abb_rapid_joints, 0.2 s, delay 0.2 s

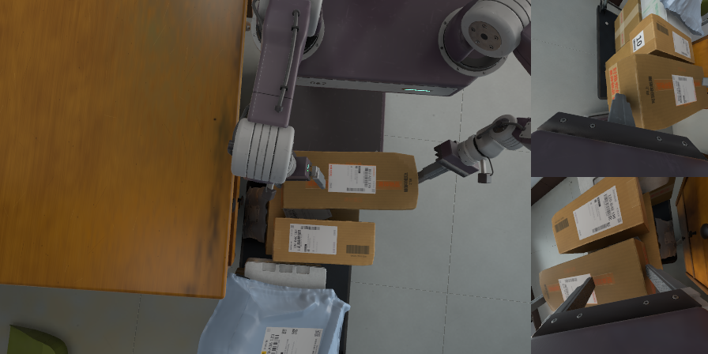R joints 6 69 128 137 35 -146, 345 -116 575, 20 37 -91, 2 -93 -37, 110. L joints 48 86 117 107 40 7, 304 217 531, 38 -51 -77, -27 -86 44, 0. Torso joints 525. Camera 434 -213 1704, -9 0 -100, -7 100 1
T_ROB_R: MoveAbsJ [6.4,69.2,128.4,137.2,35.1,-146.4], vmax, fine, tool0;
T_ROB_R: g_MoveTo 110.0;
T_ROB_L: MoveAbsJ [48.4,86.3,117.1,106.6,40.5,6.6], vmax, fine, tool0;
T_ROB_L: g_MoveTo 0.0;
Set_torso [524.9];

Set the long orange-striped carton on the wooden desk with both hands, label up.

T_ROB_R: MoveAbsJ [5.8,65.6,131.3,135.3,35.4,-144.0], vmax, fine, tool0;
T_ROB_L: MoveAbsJ [47.6,83.1,121.1,107.2,41.1,6.1], vmax, fine, tool0;
T_ROB_L: g_MoveTo 0.1;
